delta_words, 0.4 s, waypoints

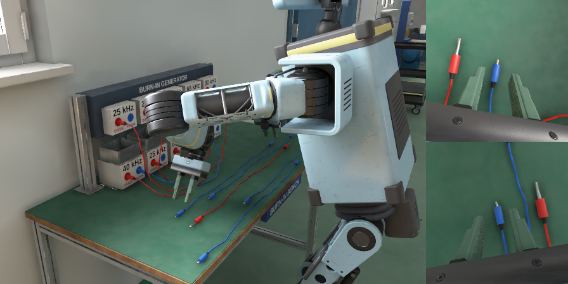R 258 567 1619, 26 86 43, 86 0 -51, 34. L -96 566 1037, -26 87 -42, -84 1 54, 34. Base. Camera 624, 0 35 94, 100 0 0

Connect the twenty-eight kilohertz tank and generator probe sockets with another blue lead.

R down 6 tipaway 0 L down 6 ccw 1 B500500500
